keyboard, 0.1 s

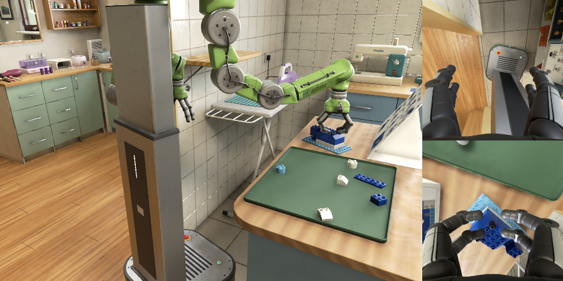R 497 470 1221, 0 100 0, -98 0 20, 28, tips 18 -22 130, 18 22 131, -18 22 130, -18 -22 131. L -163 471 1478, 0 100 0, 80 0 -59, 126, tips 18 74 147, 18 -74 147, -18 -74 147, -18 74 147. Base. Camera 549, 0 38 93, 100 1 0

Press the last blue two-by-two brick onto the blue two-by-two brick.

R> r3 s7 q2 x1
